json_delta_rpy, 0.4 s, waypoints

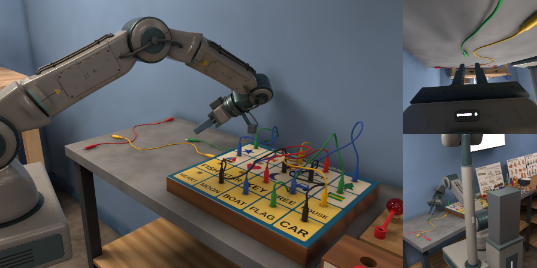R 615 113 873, -48 63 -61, -79 -61 0, 24. Base. Camera 96 -759 1222, 48 81 -34, 86 -51 0

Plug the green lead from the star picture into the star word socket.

{"arm": {"position": {"x": -3.7, "y": 19.2, "z": -29.3}}}
